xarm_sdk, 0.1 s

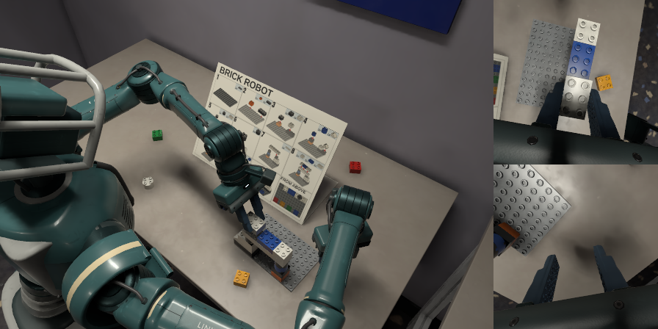R 448 -393 88, 0 -1 -100, 90 -44 0, 46. L 349 -226 148, 4 -40 -92, -99 -12 1, 31. Base. Camera 48 -581 856, 42 52 -74, 77 -64 -2
right.set_servo_cartesian([447.5, -392.6, 88.2, -180.0, 0.4, 64.0])
right.set_gripper_position(354)
left.set_servo_cartesian([348.7, -226.1, 148.2, 179.5, -23.7, -83.0])
left.set_gripper_position(236)
base.move(0.0, 0.0, 0.0)

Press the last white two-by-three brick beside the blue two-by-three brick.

right.set_servo_cartesian([447.5, -392.6, 88.1, -180.0, 0.4, 64.0])
left.set_servo_cartesian([348.3, -225.8, 136.0, 179.5, -23.7, -83.0])
left.set_gripper_position(159)
